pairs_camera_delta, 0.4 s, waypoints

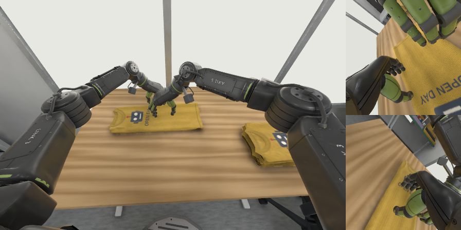R -40 -6 593, 1 63 78, -100 5 -3, 60, tips 15 9 124, 21 84 125, 4 84 125, -12 85 121, -28 87 109. L -87 -69 731, -1 60 80, -100 4 -4, 60, tips 15 -9 124, 21 -84 125, 4 -85 126, -12 -85 121, -27 -87 109. Base. Head 8 45. Camera 532, 0 -71 -71

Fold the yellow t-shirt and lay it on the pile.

R: position x=-33 y=+34 z=+46 rotation rx=+0.3 ry=-0.1 rz=+0.2 grip=+1 thumb thumb_x=+0 thumb_y=+0 thumb_z=+0 index index_x=+0 index_y=+0 index_z=+0 middle middle_x=+0 middle_y=+0 middle_z=+0 ring ring_x=+0 ring_y=+0 ring_z=+0 little little_x=+0 little_y=+0 little_z=+0 | L: position x=+0 y=+3 z=+4 thumb thumb_x=+0 thumb_y=+0 thumb_z=+0 index index_x=+0 index_y=+0 index_z=+0 middle middle_x=+0 middle_y=+0 middle_z=+0 ring ring_x=+0 ring_y=+0 ring_z=+0 little little_x=+0 little_y=+0 little_z=+0 | base forward=+0 left=+0 turn_left=+0.0
